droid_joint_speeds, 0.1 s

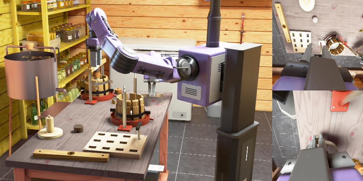R joints 70 31 104 96 -60 -113 -34, 476 -61 71, -11 12 -99, 72 69 0, 11. L joints 159 75 48 104 -16 -141 106, 419 409 340, 4 2 -100, 42 -91 0, 36. Torso joints 700. Base. Camera -875 1520 712, 65 -70 -28, -73 -68 0

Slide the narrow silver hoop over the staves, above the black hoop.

[0.02, 0.29, 0.28, -0.35, 1.45, -0.20, -0.35, 1.00, -0.25, 0.31, 0.46, 0.61, -0.56, 0.61, -1.51, 0.61, -0.003, 0.000, 0.000, 0.00]
